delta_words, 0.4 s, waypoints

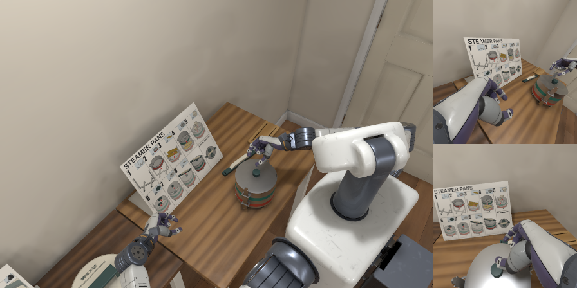R 119 1043 814, -57 76 -32, -51 -2 86, 24, tips 15 20 124, 15 74 125, 6 43 74, -10 40 66, -21 39 60. L -160 1032 530, 70 64 31, 41 0 -91, 11, tips 15 -29 124, 15 -65 125, 7 -43 74, -10 -41 66, -22 -39 60. Base. Camera 1233, -2 76 65, 100 3 0

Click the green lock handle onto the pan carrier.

R left 1 away 6 tipaway 0 open 1t500499500i500500500m500500500l500500500 L right 0 open 1t500500500i500500500m500500499r500500500l500500500 B500501500
